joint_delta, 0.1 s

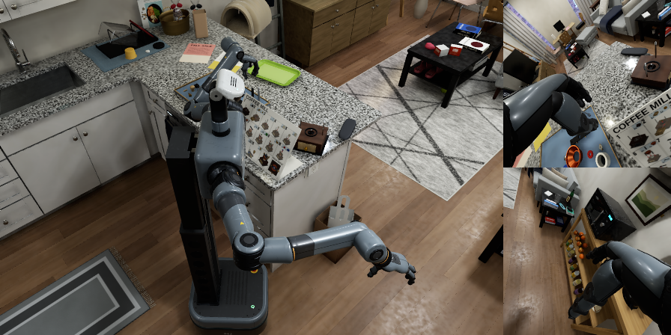R joints 53 93 -53 98 86 -51 20, 627 -446 319, 0 0 -100, 100 7 0, 96, tips 16 -13 122, 29 106 123, 6 107 124, -18 107 121. L joints -46 38 86 125 72 -96 7, 129 661 375, 0 -1 -100, -77 -64 1, 36, tips 17 -21 124, 26 -73 124, 6 -73 124, -13 -40 67. Torso joints 845. Base. Camera 224 -1112 1494, -4 70 -71, 100 3 -2

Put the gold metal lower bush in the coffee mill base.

R500500500501499501501500t500501500i500501500r500500500 L496452491467471534449501t500500500i500499500m500500500r500500501
